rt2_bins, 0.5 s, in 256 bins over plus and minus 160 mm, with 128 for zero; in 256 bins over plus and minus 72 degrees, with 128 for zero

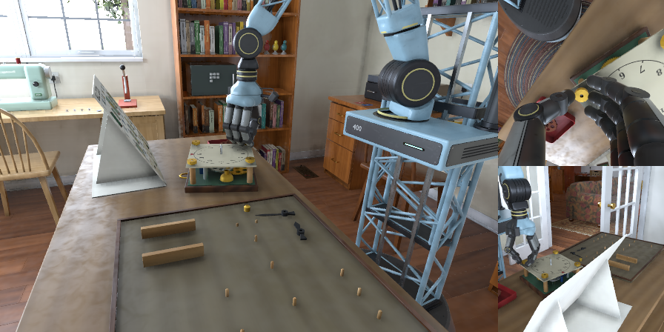R 489 -197 101, 0 0 -100, 86 51 0, 21, tips 0 -22 176, 30 17 176, 0 22 178, -30 18 177. Base. Camera 912 663 396, -42 -83 -38, -89 45 2

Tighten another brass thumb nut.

0 128 128 128 128 128 41 245 128 128 128 128 128 128 128 128 128 128 128 128 128 128 128
